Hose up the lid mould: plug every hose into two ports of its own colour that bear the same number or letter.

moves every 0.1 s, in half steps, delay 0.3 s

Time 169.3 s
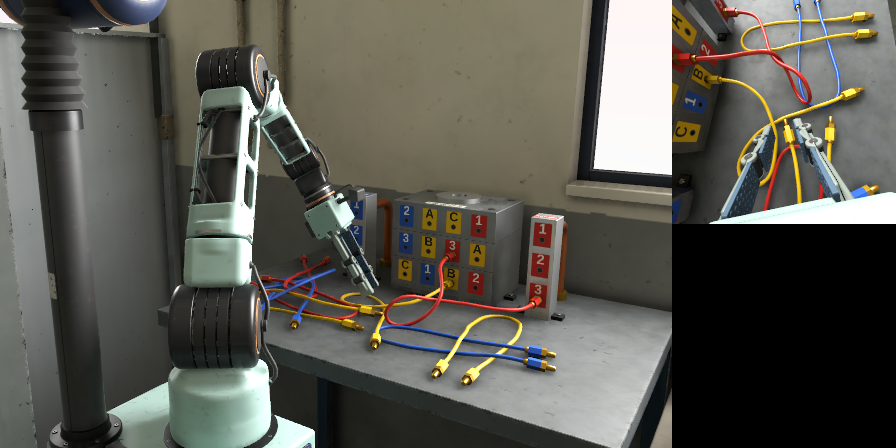C513 R517602556548587486472500404034e464502489

R490542499
R489542498500498500500
R493534496
R496524499
R500516500
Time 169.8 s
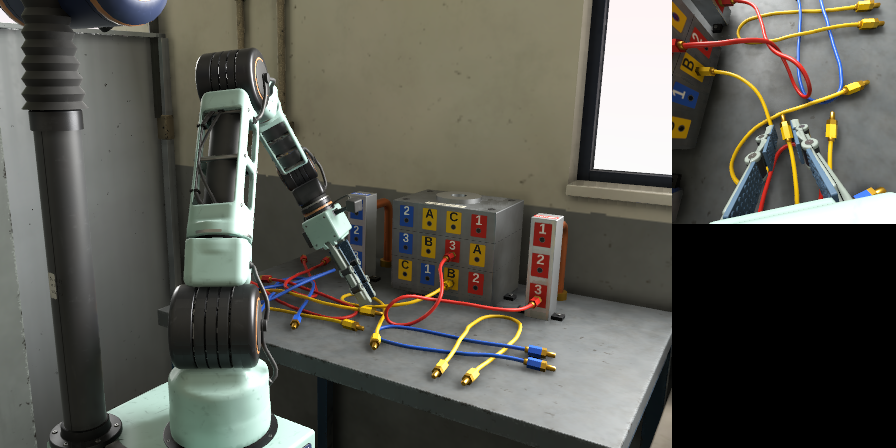C513 R515609556548587486473499404026e464503491

hold
hold
R500500500500500500474
hold
hold
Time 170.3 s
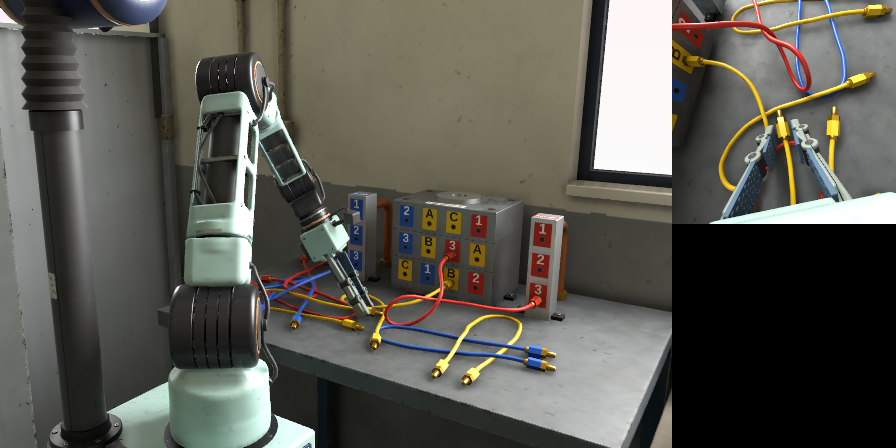C513 R515613555548587487474500403026e463504493

hold
hold
hold
hold
hold
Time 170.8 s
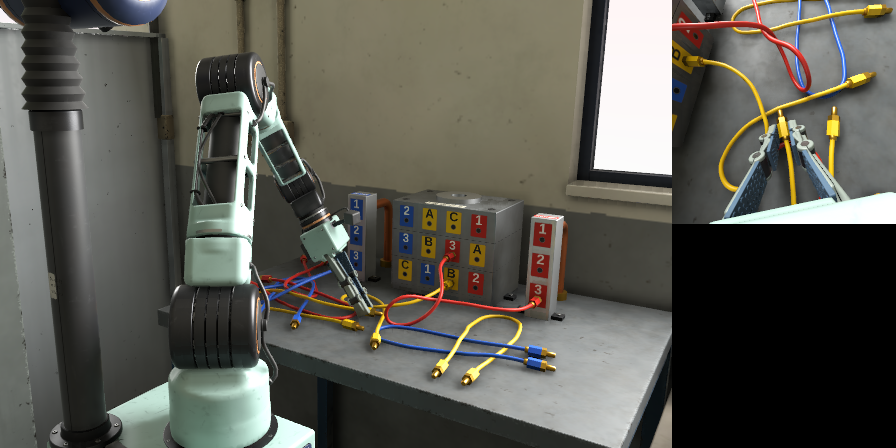C513 R515614555548587487474499403017e463504493

R499480504500492500500
R499460510500482497500
R499448516500476497500
R499446521501472499500
R505448524500468500500
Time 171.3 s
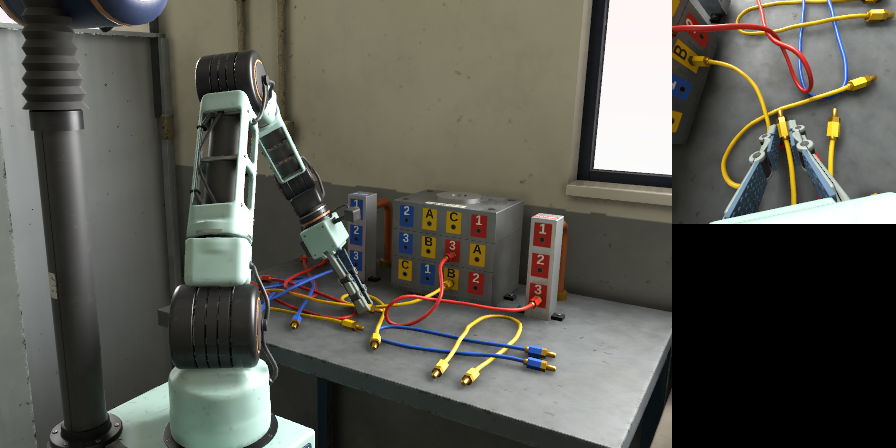C513 R515611556549587489478499402016e463503492

R510456525499464499500
R514470529500464497500
R518484530500464497500
R521494530501462499500
R524500530501462499500
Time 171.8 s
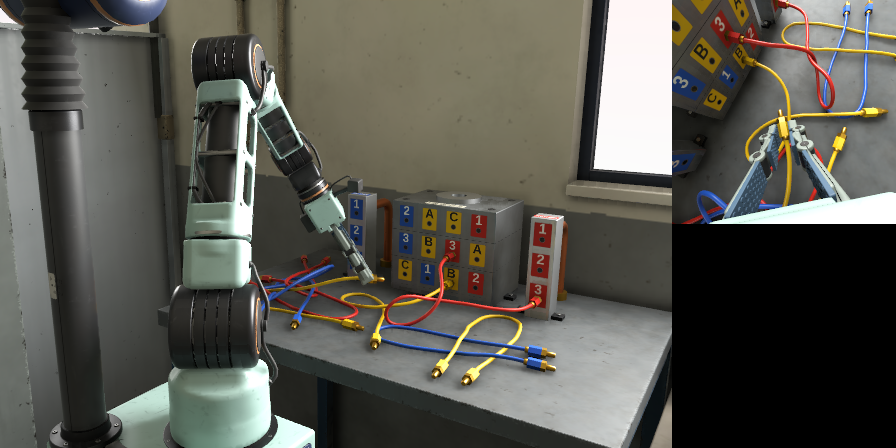C513 R516598562551586504508499400016e464498483

R525506529501462499500
R527512530501462499500
R528516529501462499500
R527518527501462499500
R525520526501462499500
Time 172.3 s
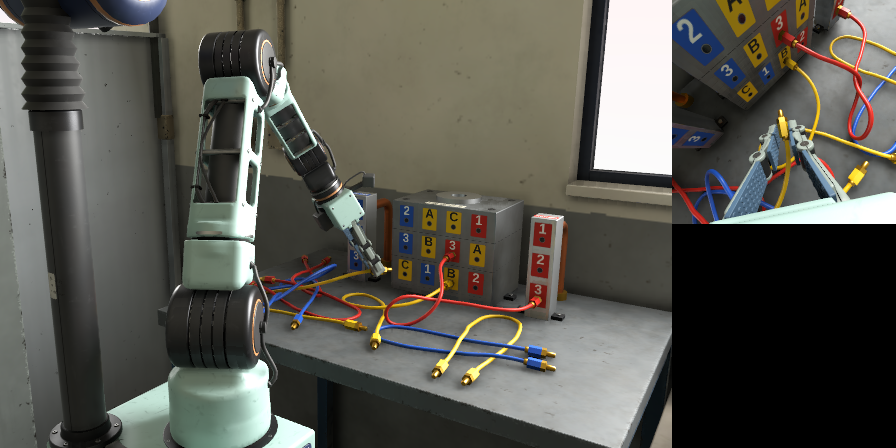C513 R522597571548585522542499409016e468497480

R524522524501464499500
R521522522501464499500
R518520519503468500500
R516514515503474500500
R513510512501480499500
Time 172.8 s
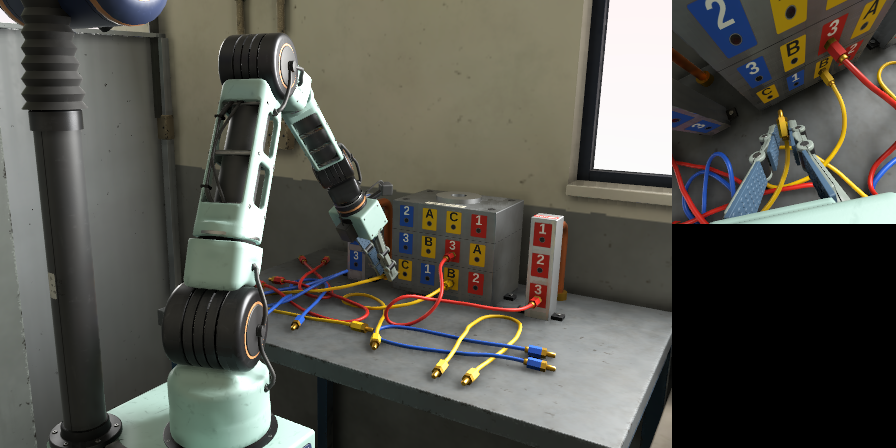C513 R528603578539584538571499429016e475498480

R512506514500488500500
R513502515
R513500515
R512500516
R511500515
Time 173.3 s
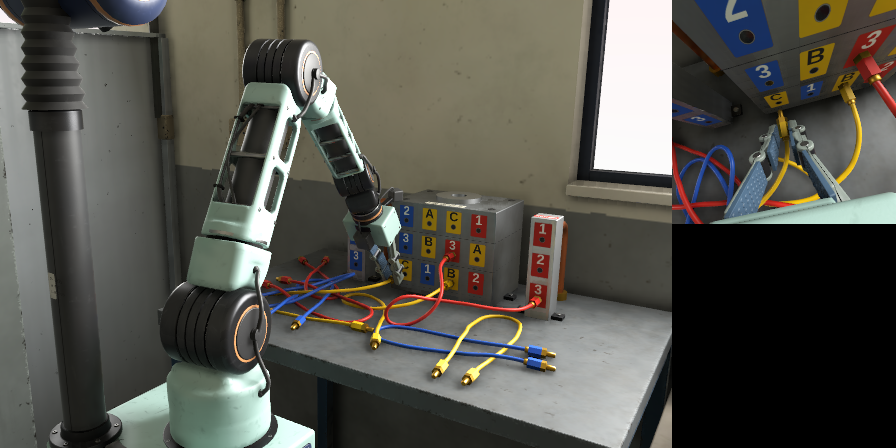C513 R532606582531583546582500443016e483499480

R511498515
hold
hold
hold
R509500514
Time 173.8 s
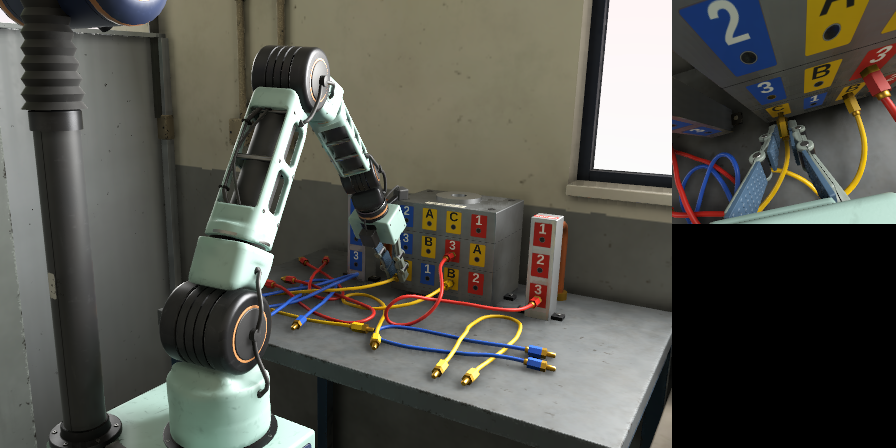C513 R535606586531584545582500443016e486502483

R515500522
R519500526
R521498530
R524498533
R521496533
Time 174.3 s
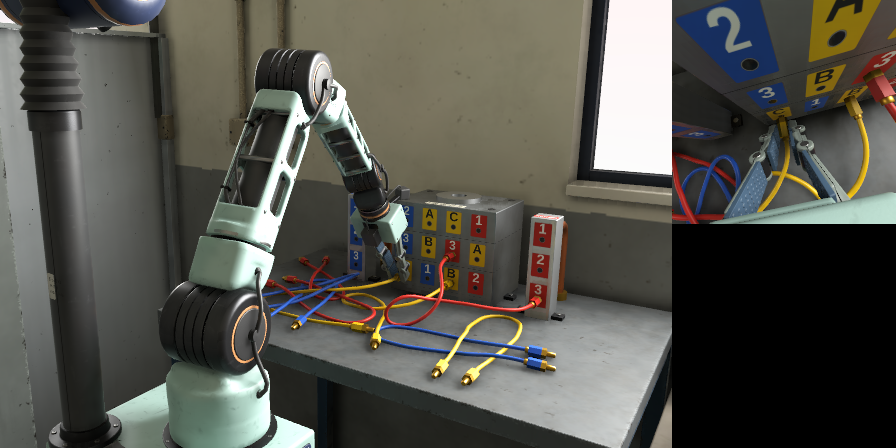C513 R536606587531584544582500443016e487503485

hold
R520496529
R511496518
R503496506510500495500
R499496499
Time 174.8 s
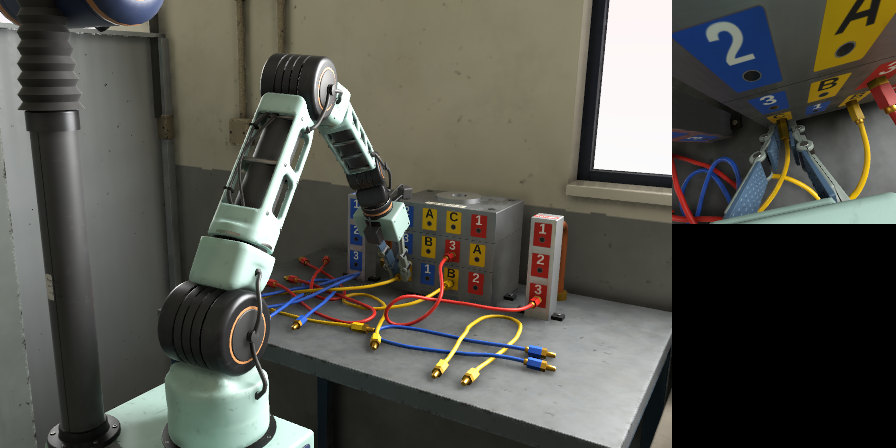C513 R537606588530586542583499444016e489505487

R496496496
R496496496
R497496494
hold
hold
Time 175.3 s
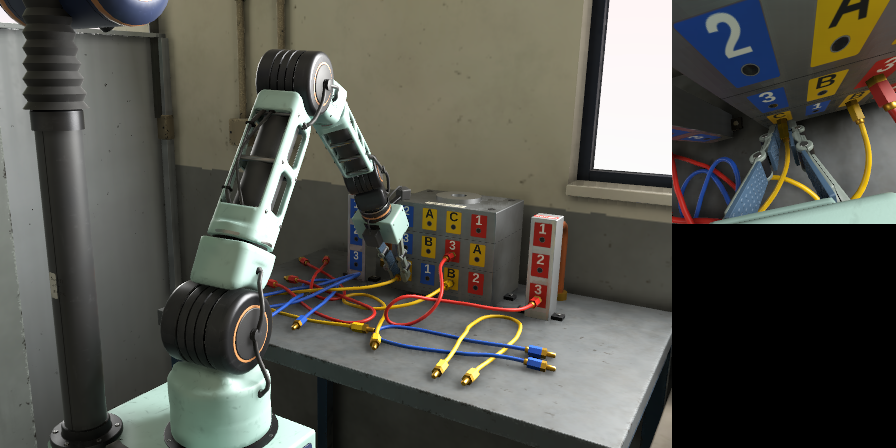C513 R537606588531583546583500444015e487503485

hold
R499498499
hold
hold
hold
R500498500
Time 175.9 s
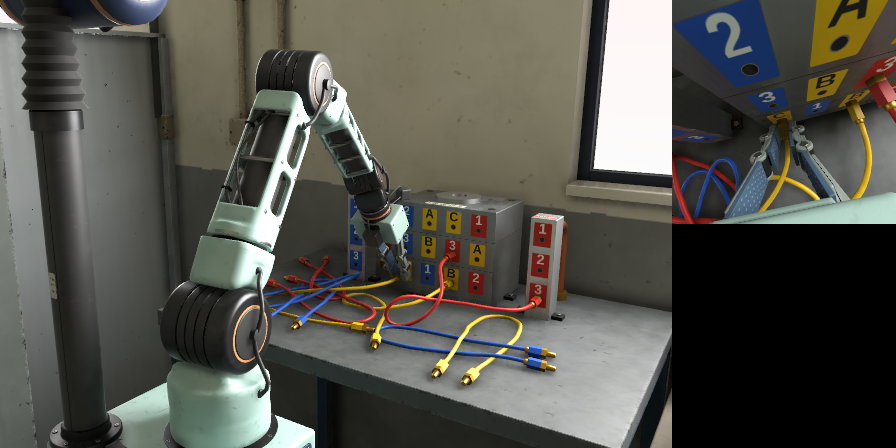C513 R537606588531583546583500444015e487503485

hold
hold
hold
R500500500500500500515
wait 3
R497496497500498500500
R494482492500490500500
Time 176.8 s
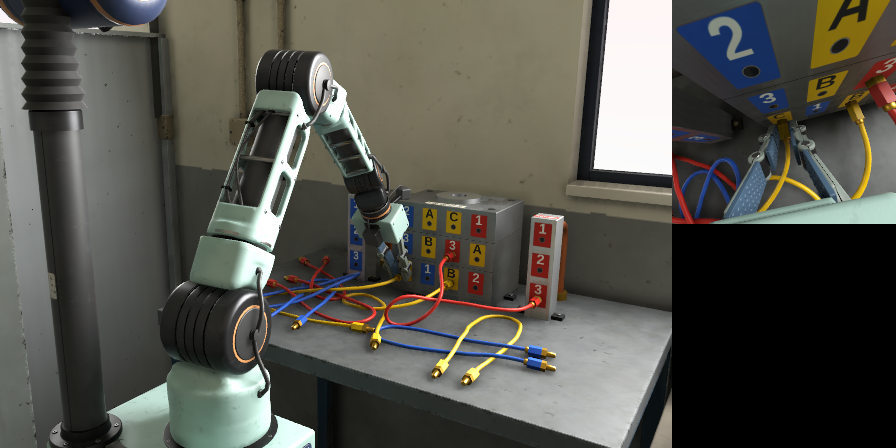C513 R537606588531583545583500444024e487503485

R491466486500482500500
R488458484499476501500
R485458484499470501504
R484460485500466500500
R480462484500462500500
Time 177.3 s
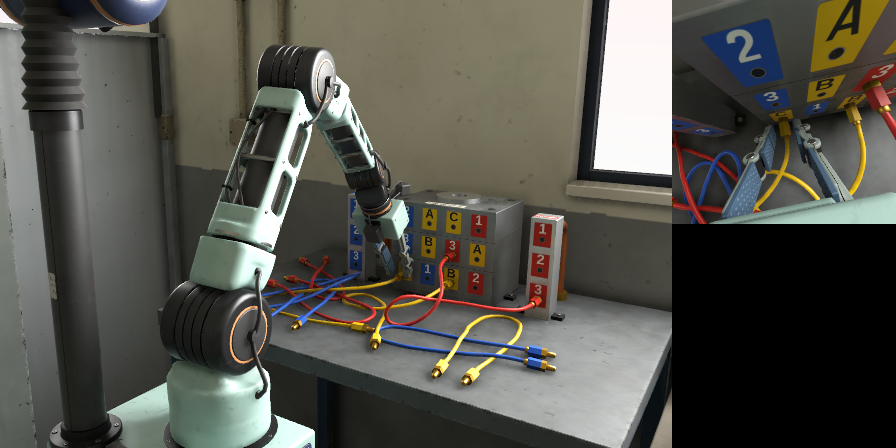C513 R536602587528583548586500449030e488501481

R478464485499462501500
R480466484499462501500
R477468484499462501500
R475470483499462501500
R477472484499460501500
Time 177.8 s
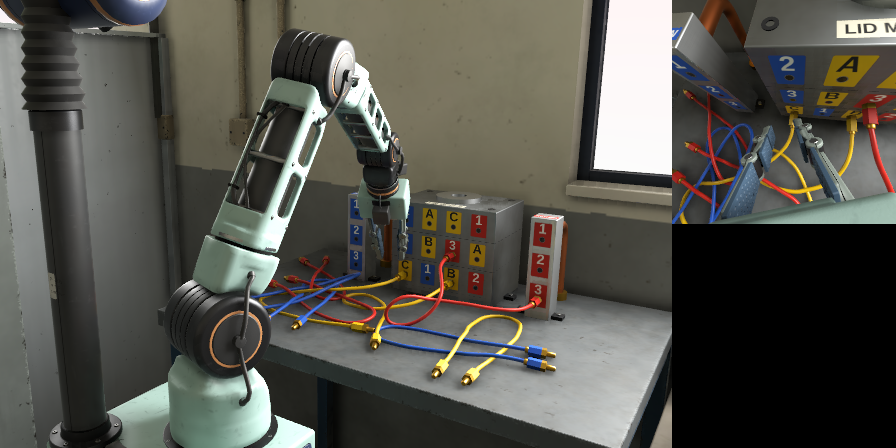C513 R531591582512584553598500479034e495498468

R480474484500462500500e533508476
R478476483500462500500
R478476483499462501500
R478476485499462501500
R477480484500462500500
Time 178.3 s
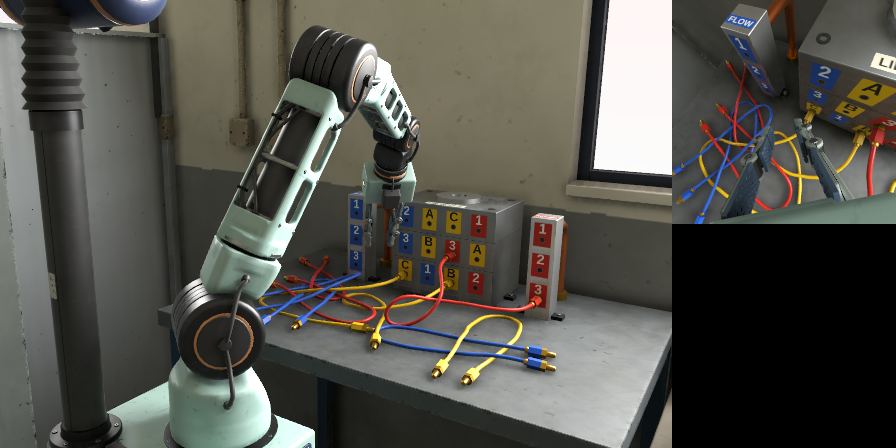C513 R524583577492584554599500515034e502498460

R478482483500462500500
R480482484499464501500
R481484485499464501500
R480486484500462500500
R479488481499462499500
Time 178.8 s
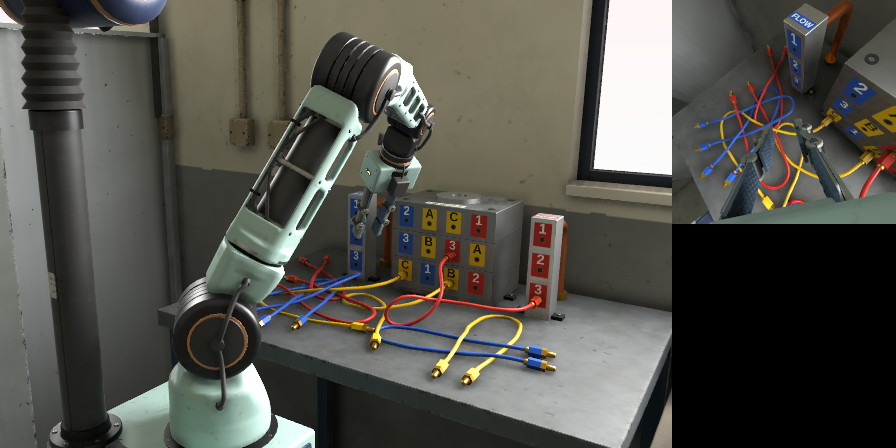C513 R518576573474584548587499549034e509501457

R481492482499462499500
R480494484499462501500
R480494484499464501500
R481496482500462500500
R481498482499462499500
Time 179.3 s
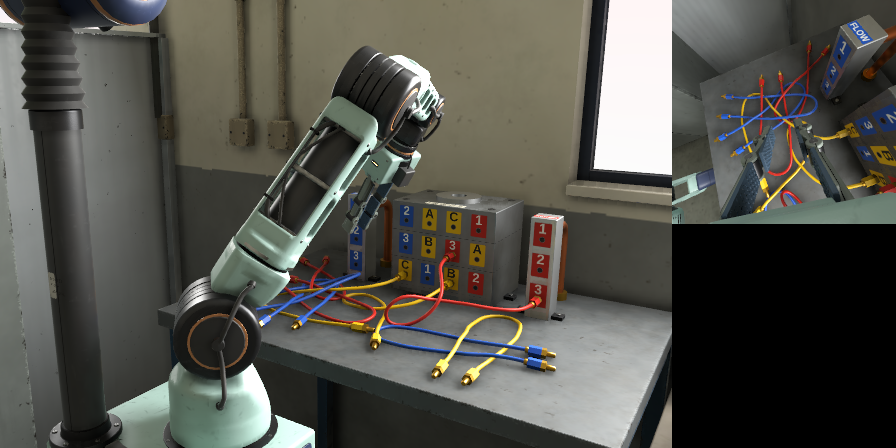C513 R513573568460585535565499576034e515506459

R482502484499462499500
R480504484500462500500
R481506482500464500500
R481508482500464500500
R481510482500462500500
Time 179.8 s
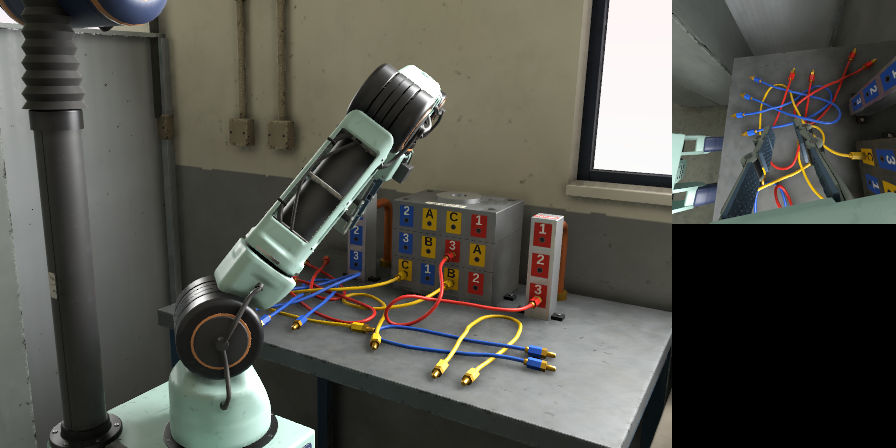C513 R508572563450585518534500594034e520512465

R481512482499462499500
R481514482499462499500
R481516482500462500500
R481520482500462500500
R482520484499464499500
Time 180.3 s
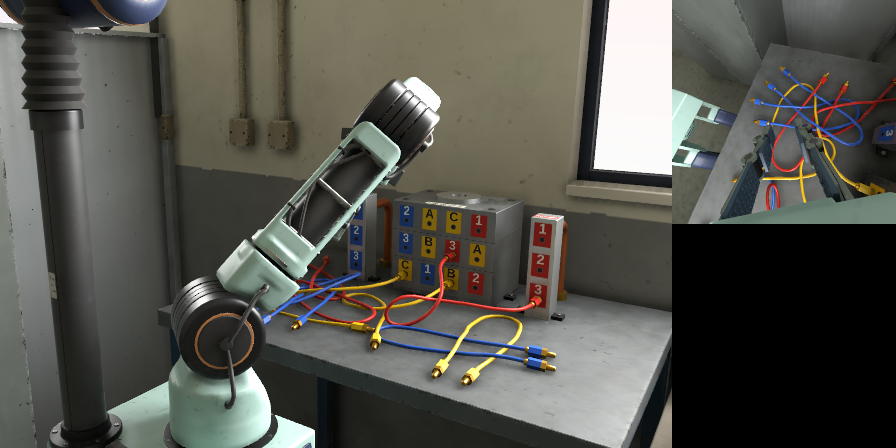C513 R502574558448585500499499600034e522516472

R481522482499464499500
R481524482500462500500e504520522
R481526482500462500500
R481528482501462499500
R479530481501462499500
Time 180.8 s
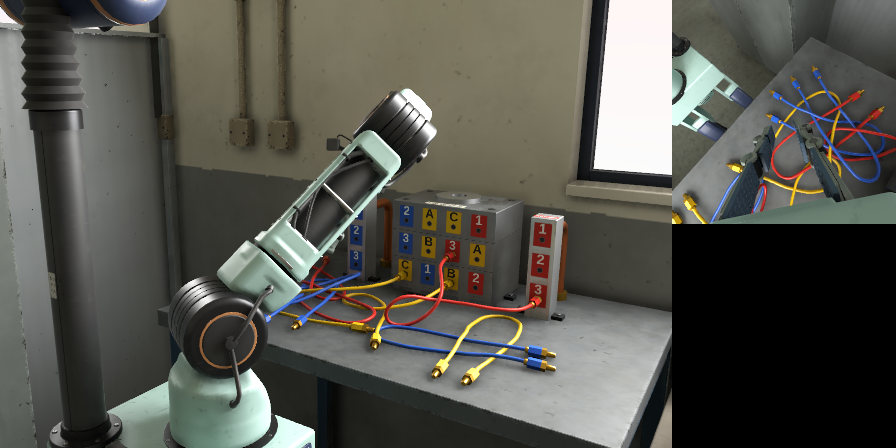C513 R497580554451586482464499593034e522521479

R481530482500464500500
R481532482500464500500
R482534481500462500500
R481534482500462500500
R482534484501464499500
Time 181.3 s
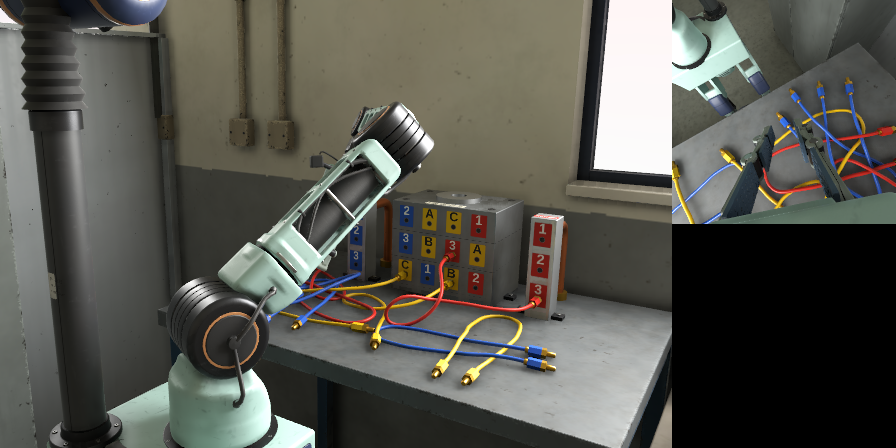C513 R491587549461586467434499575034e522524484

R482532484501466499500
R484532485500468500500
R487530488500474500500
R490524491501480499500
R494512495
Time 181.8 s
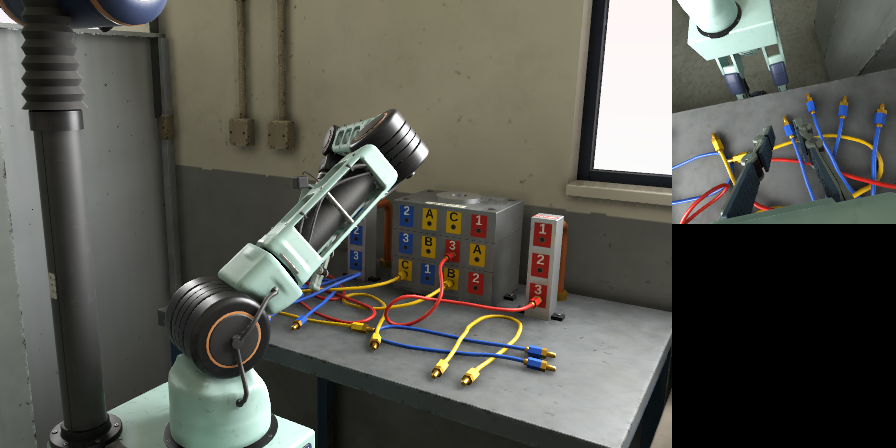C513 R486597544475586456412499547034e521527488

R499504499500498500500
hold
hold
R502520504500504500500
R506540508500506500500
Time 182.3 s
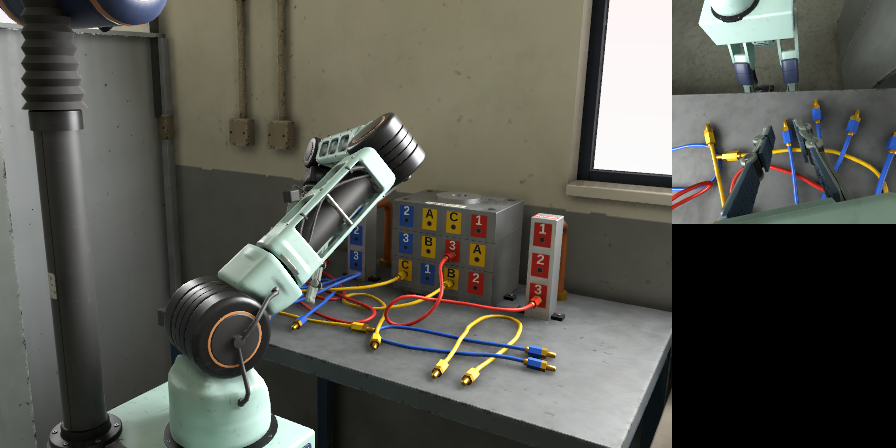C513 R484602541483587453406499533034e520528491

R506544511500506500500
R505538510500508500500
R503528506
R501520501e510514501
R500510500
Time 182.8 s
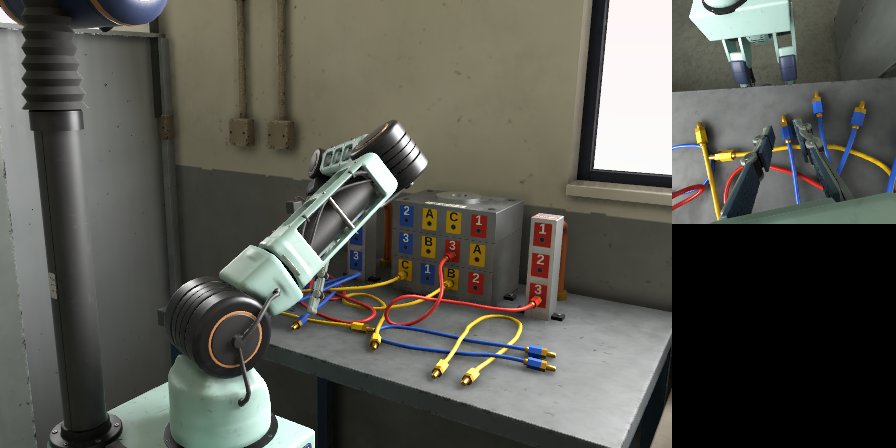C513 R485609543481586453407499537034e522532492

hold
hold
R500498500500500500466
hold
R499500501
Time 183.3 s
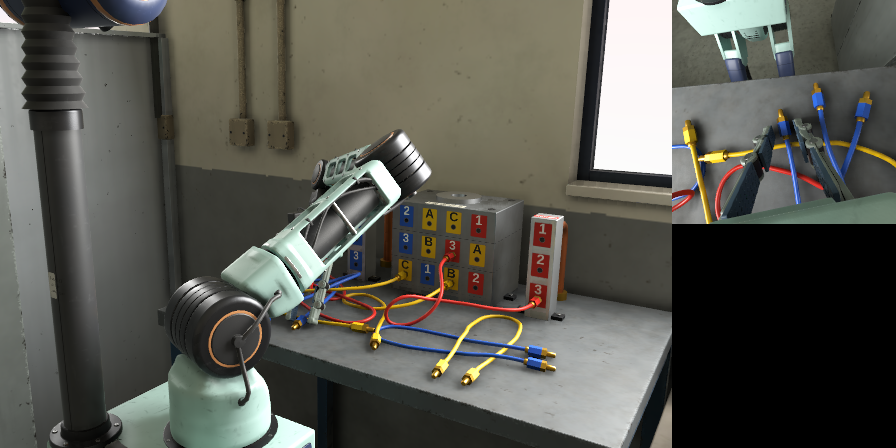C513 R485613544480586454408499539034e523535493

hold
hold
hold
hold
hold
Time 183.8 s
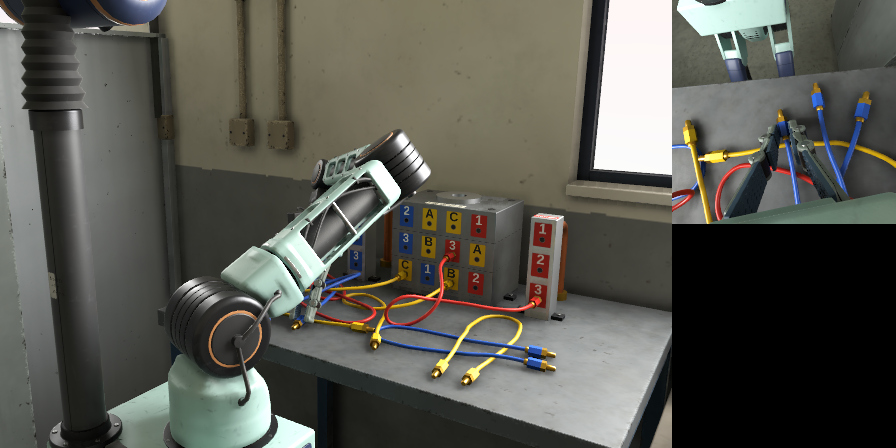C513 R485613544480586454408499539017e523535493

R501488501501508501500
R504476504500516500500
R507466504500522500500
R507462507500526500500
R509458508500532500500
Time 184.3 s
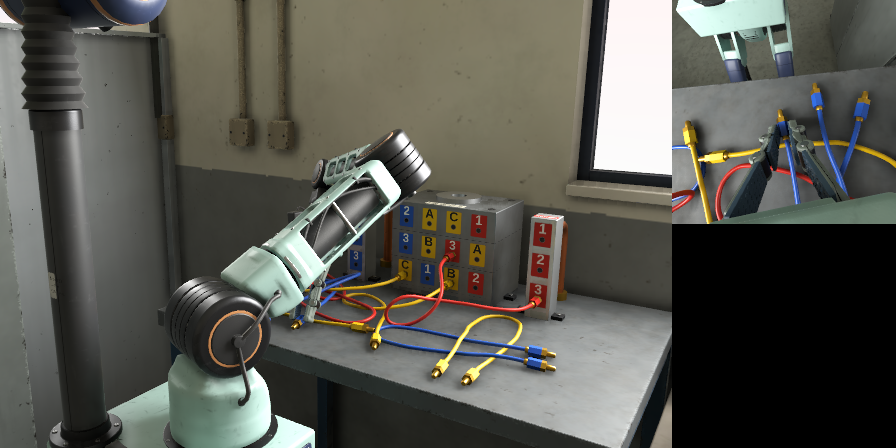C513 R485612544479586454409499541017e523534492

R510458509499534501500
R512458511499536501500
R513462512499538501500
R515466514500538500500
R516472512500536500500
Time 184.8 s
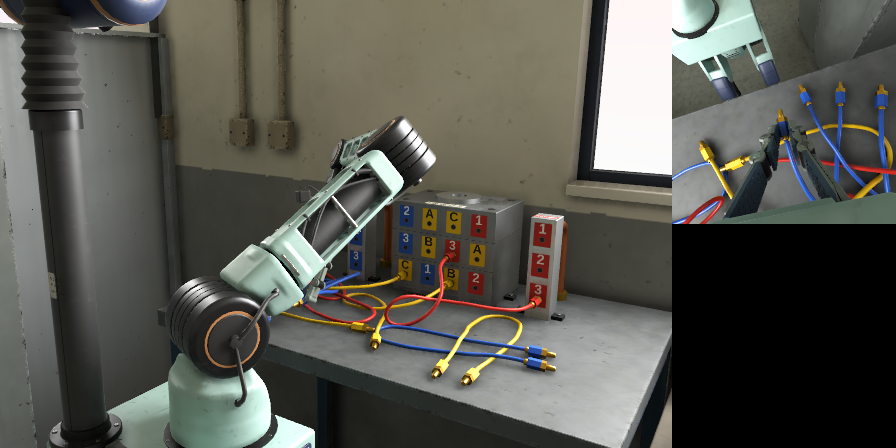C513 R488602546467586461423499563017e524529487

R516476512500538500500
R518480513500538500500
R518484516500538500500
R518486516500538500500
R519488515500538500500
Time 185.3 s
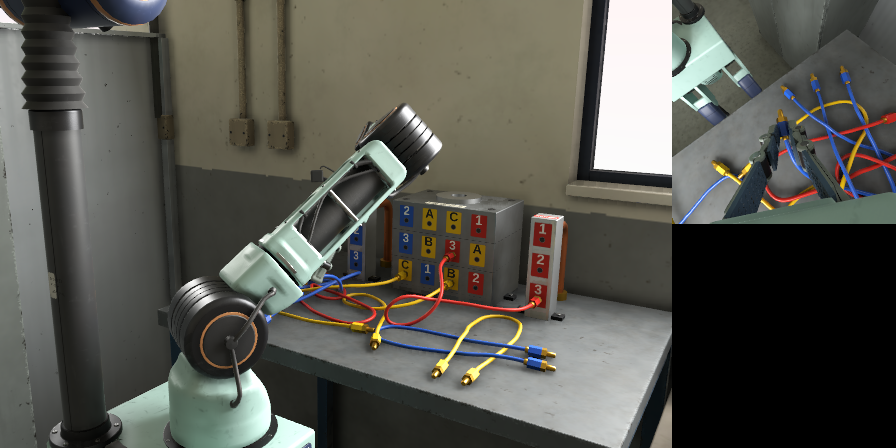C513 R492593549455586475450499587017e525524479

R519490515501536501500
R520492516501538501500
R519492518500538500500
R521494519500538500500
R522496517500538500500e499488475
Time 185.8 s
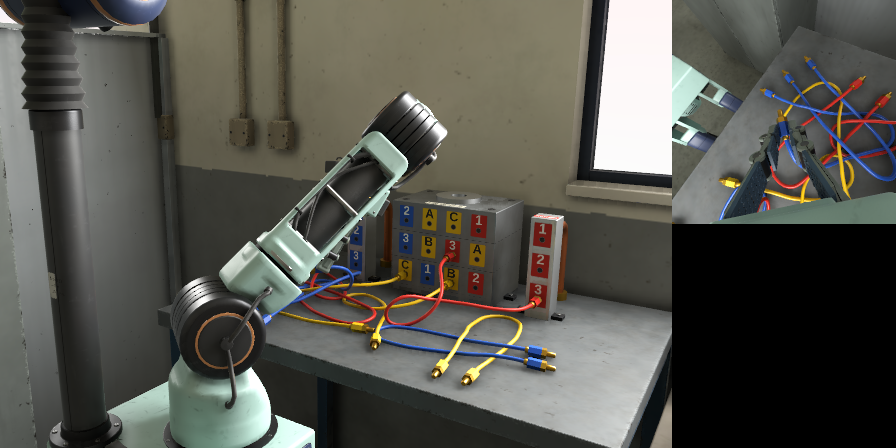C513 R497589554449585492483499599017e525520472

R522496517500538500500
R522496517500538500500
R520498516500538500500
R520500516501538499500
R522500517501538499500
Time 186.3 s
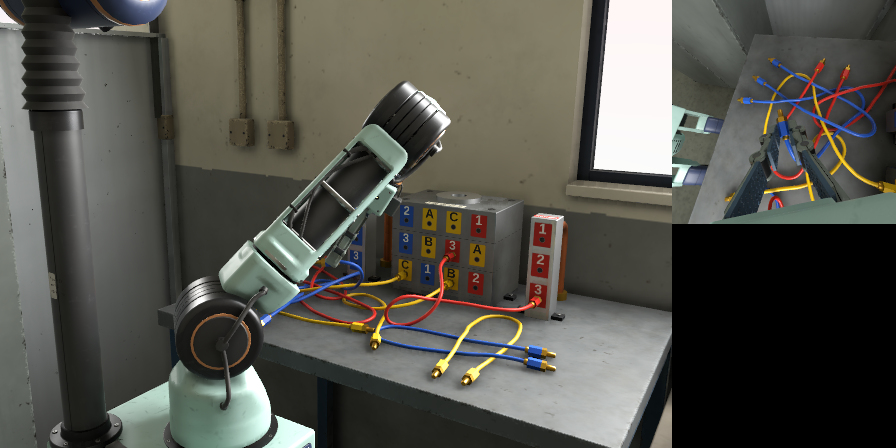C513 R503588559448585510519500598017e525516465

R522500517500538500500
R523500516500538500500
R522500517500538500500
R522500517500538500500
R523502516501536499500
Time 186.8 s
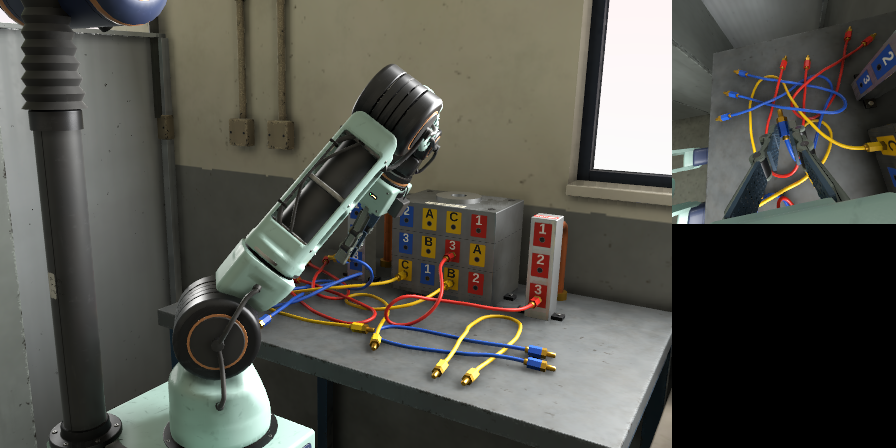C513 R508588563455585528552500585017e521511460

R523500516501536499500
R522502515500538500500
R520502516500538500500
R520502516501538499500
R520500516501538499500
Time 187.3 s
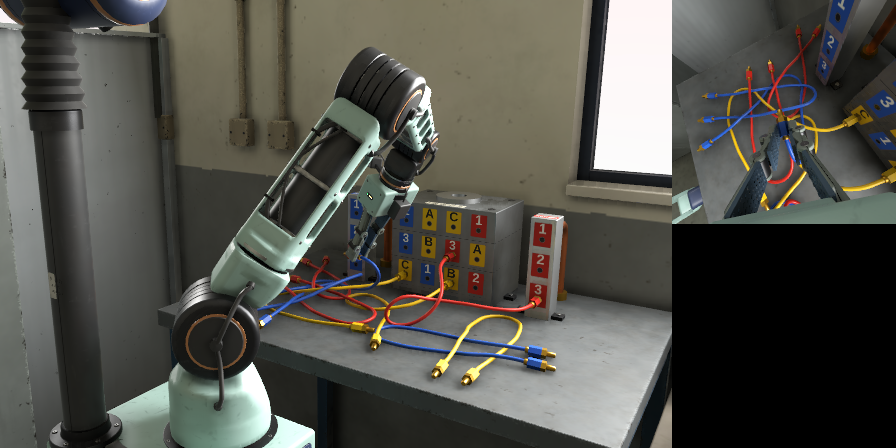C513 R515588568467585542578500562017e515505457

R520500516500538500500
R520502516500538500500
R522502515500538500500
R520502513501538499500
R519502515501538499500
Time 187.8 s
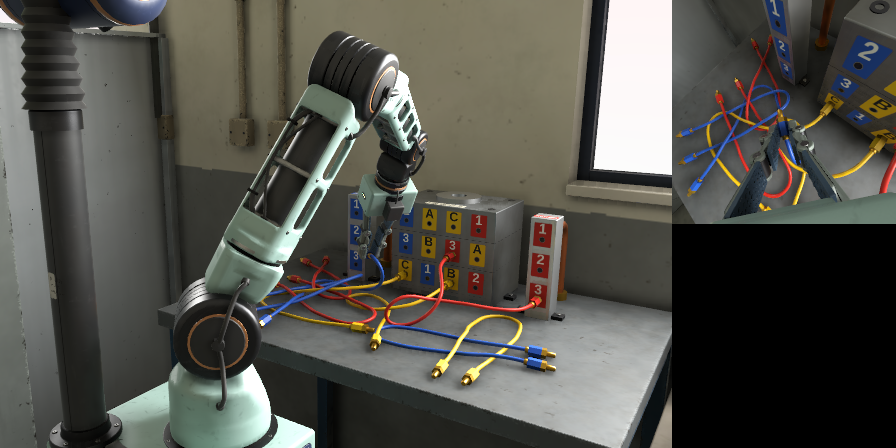C513 R520588573483584551595500531017e506500457

R519502515500538500500
R519502512500538500500
R517502511500538497500
R516502512499536499500
R516502512500536500500
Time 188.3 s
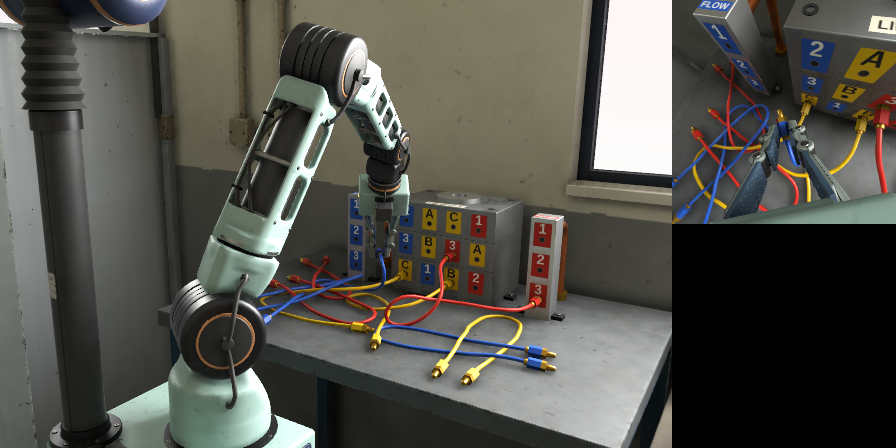C513 R526589577502584554600501495017e497497462

R516502509500536500500
R512500508501534499500
R510500507501530499500
R509500505501524499500
R509502505500520500500
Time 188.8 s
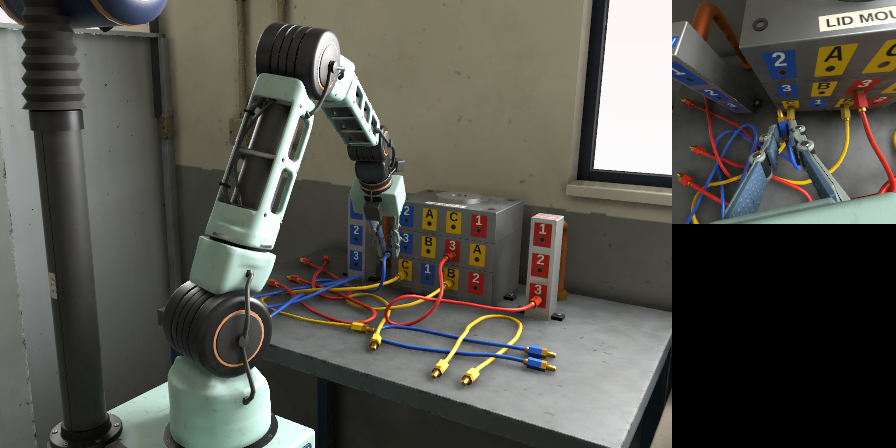C513 R530590580520584550592501462017e488496468

R509502508
R509500511
R506498508
hold
hold
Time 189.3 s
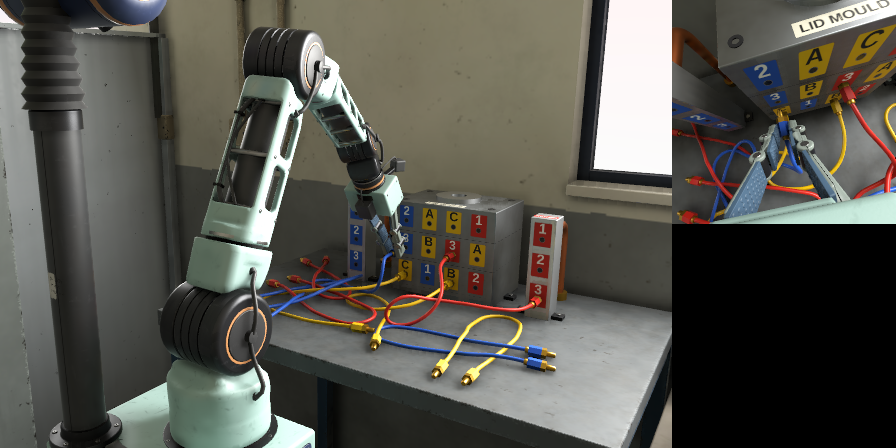C513 R532590582530584545583500444017e484496473

hold
R503502503
R506500505
R509500508
R509500511
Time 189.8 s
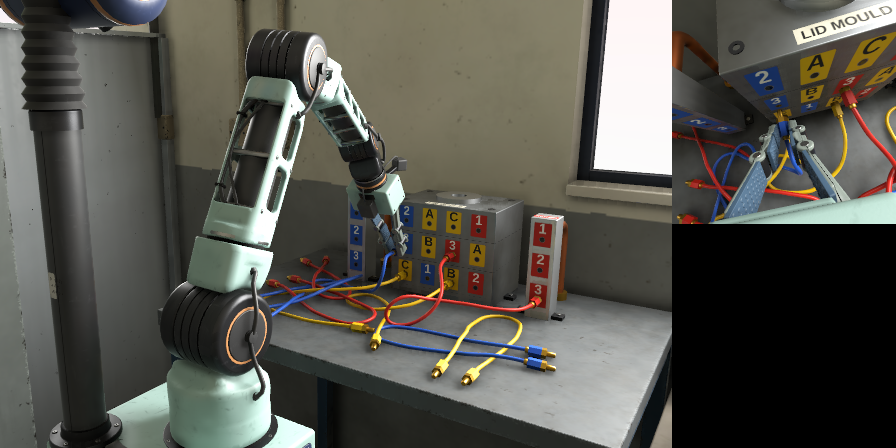C513 R533590583530584545583500444017e485497474

R509500514
R509500514
R507500510501502499500
hold
R506500508
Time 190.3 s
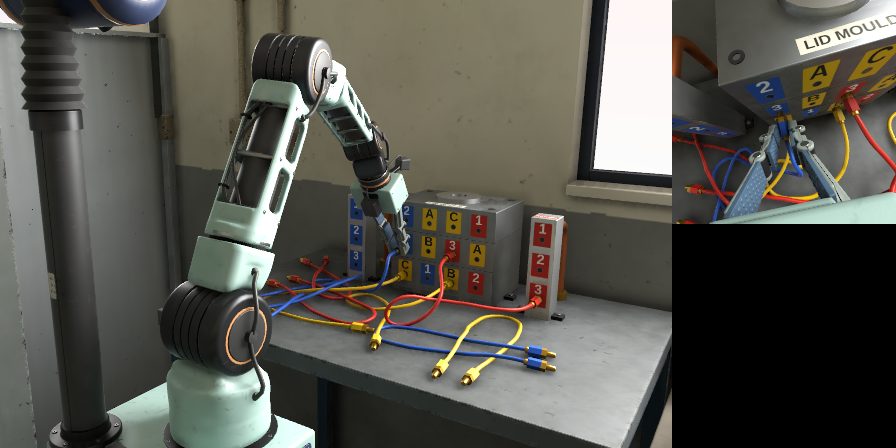C513 R535590585530584545583500444017e487498476

hold
R507500510
R513500518
R518502525
R521502527
R524500533
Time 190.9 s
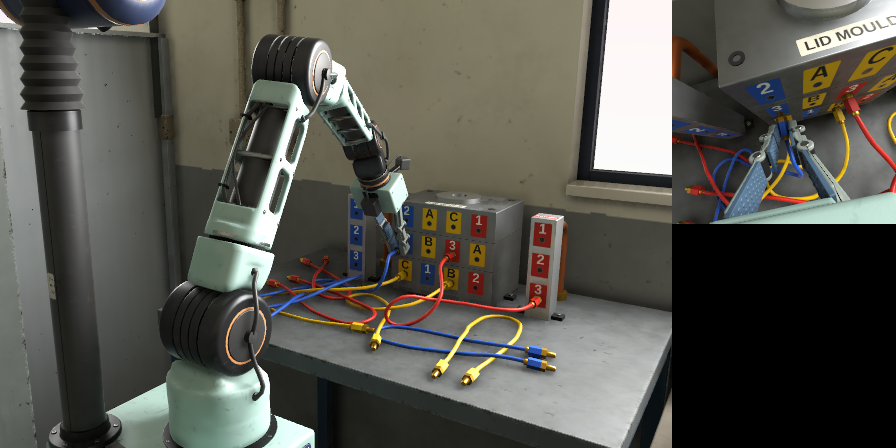C513 R535590585530584544583500444017e487499477

R527500538
R530498541
hold
R519498526
R510500512
